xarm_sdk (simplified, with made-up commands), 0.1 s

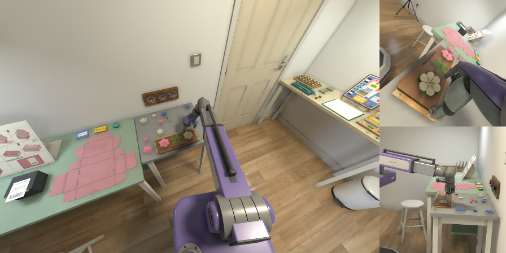R 620 74 65, 0 0 -100, -25 97 0, 46, tips 15 3 122, 15 91 122, 7 36 87, -9 31 78, -18 32 70. Base. Camera 32 160 816, 63 -10 -77, -15 -99 0
arm.set_servo_cartesian([619.8, 73.6, 65.3, -179.9, 0.1, -165.4])
arm.set_gripper_position(419)
arm.move_thumb(14.5, 2.7, 121.8)
arm.move_index(15.1, 90.7, 121.6)
arm.move_middle(6.5, 36.4, 86.6)
arm.move_ring(-8.6, 31.1, 77.7)
arm.move_little(-18.5, 32.4, 69.9)
base.move(0.0, 0.0, 0.0)

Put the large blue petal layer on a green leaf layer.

arm.set_servo_cartesian([666.3, 48.9, 65.4, -179.9, 0.0, -161.9])
arm.set_gripper_position(415)
arm.move_thumb(14.6, 2.7, 121.8)
arm.move_index(15.2, 90.1, 121.9)
arm.move_middle(6.5, 36.5, 86.8)
arm.move_ring(-8.6, 31.0, 77.1)
arm.move_little(-18.1, 32.7, 70.4)
base.move(-0.2, -0.2, 0.0)
